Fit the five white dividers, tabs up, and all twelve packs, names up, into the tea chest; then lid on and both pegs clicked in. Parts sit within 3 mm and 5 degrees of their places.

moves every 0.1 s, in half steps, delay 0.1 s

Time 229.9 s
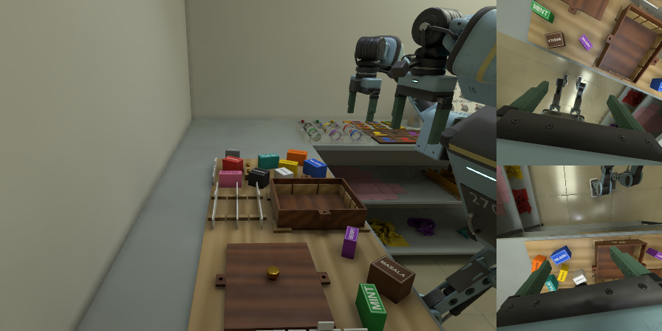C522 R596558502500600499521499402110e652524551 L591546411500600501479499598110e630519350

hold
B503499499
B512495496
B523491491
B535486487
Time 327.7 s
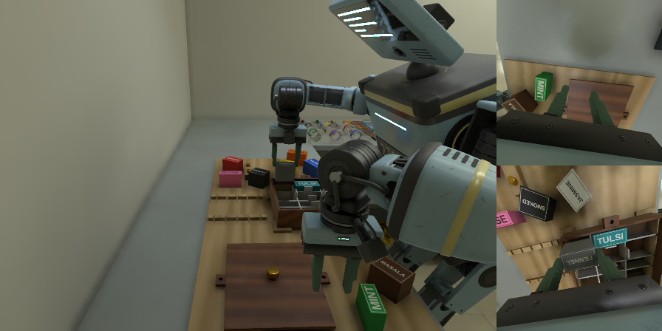C522 R531592474500600498600500503061e545545551 L535594345500600500400500507040e597543300

hold
hold
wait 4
R500504500
R500512500502500500500
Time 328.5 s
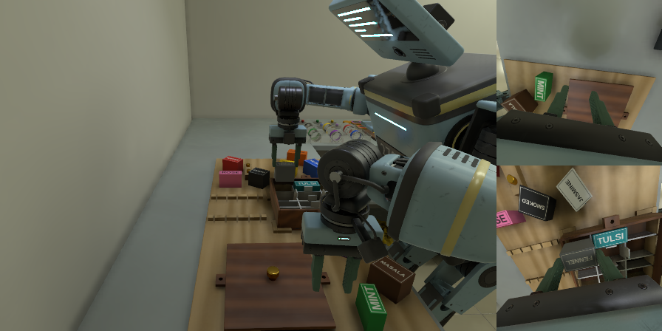C522 R531592474500600498600500503061e545546551 L535594345500600500400500507040e597543300

R500522500
R500528500
R500534500
R500536502
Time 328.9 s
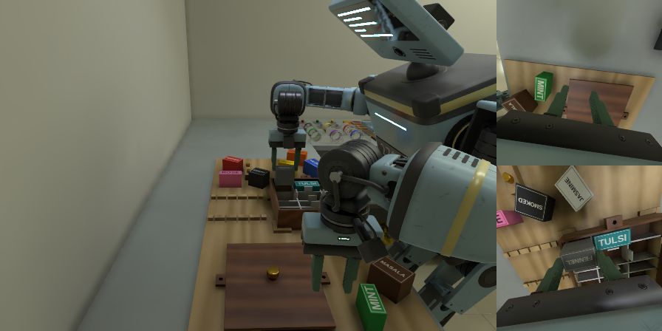C522 R531597474500600499600500503061e544548550 L535594345500600500400500507040e597543300

R500534500
R500530500
R500524500
R500516500
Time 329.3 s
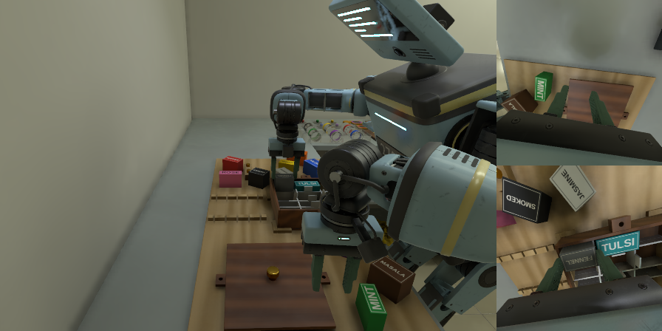C522 R531604474500600499600500503061e545552551 L535594345500600500400500507040e597543300

hold
R500502500
hold
hold
hold
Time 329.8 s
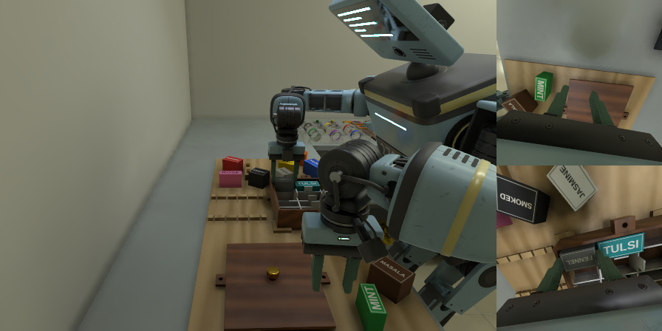C522 R531606474500600499600500503061e545553551 L535594345500600500400500507040e597543300

R500500500500500500506
hold
hold
hold
R498494500
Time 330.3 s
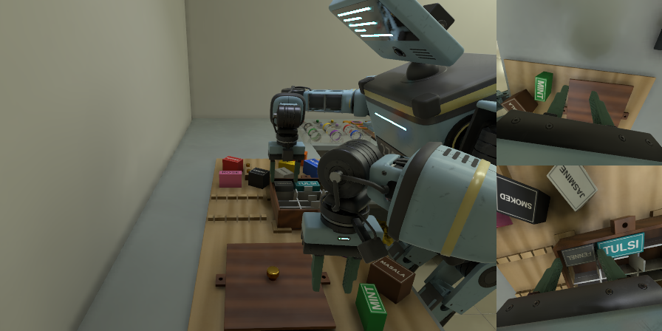C522 R531606474500600499600500503067e545553551 L535594345500600500400500507040e597543300

R498486502
R484480507500500500525
R461480521
R435486536
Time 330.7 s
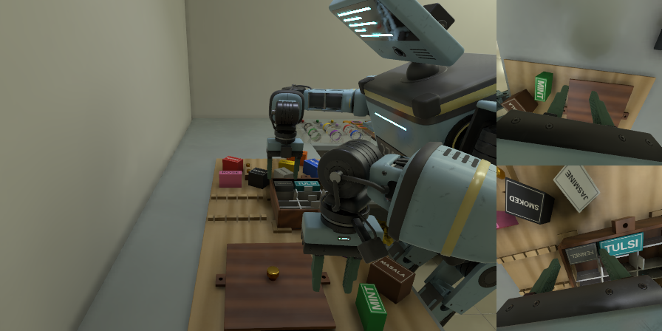C522 R528603475500600499600500503082e545552551 L535594345500600500400500507040e597543300

R408498549e509490516
R390504558500502500500
R382506562
R386506560
